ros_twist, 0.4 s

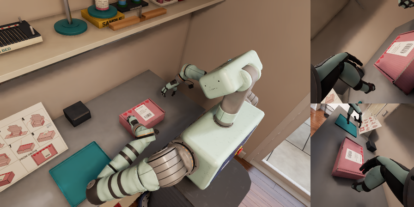R 420 -222 176, 1 1 -100, 52 86 1, 39, tips 13 14 105, 18 65 105, 4 65 105. L 390 97 165, 41 -8 -91, -89 17 -42, 42, tips 13 -2 104, 12 -76 105, 6 -37 62. Base. Camera -92 491 1017, 44 -52 -73, -68 -73 10

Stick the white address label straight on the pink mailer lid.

right_twist: {linear: {x: 0.001, y: -0.038, z: 0.009}, angular: {x: 0.01, y: 0.00, z: -0.13}}
right_gripper: {position: 0.039}
right_thumb: {thumb_x: 0.000, thumb_y: 0.000, thumb_z: 0.000}
right_index: {index_x: 0.000, index_y: 0.000, index_z: 0.000}
right_middle: {middle_x: 0.000, middle_y: 0.000, middle_z: 0.000}
left_twist: {linear: {x: 0.001, y: 0.000, z: 0.000}, angular: {x: 0.00, y: 0.00, z: 0.00}}
left_gripper: {position: 0.042}
left_thumb: {thumb_x: 0.000, thumb_y: 0.000, thumb_z: 0.000}
left_index: {index_x: 0.000, index_y: 0.000, index_z: 0.000}
left_middle: {middle_x: 0.000, middle_y: 0.000, middle_z: 0.000}
cmd_vel: {linear: {x: 0.000, y: 0.000}, angular: {z: 0.000}}
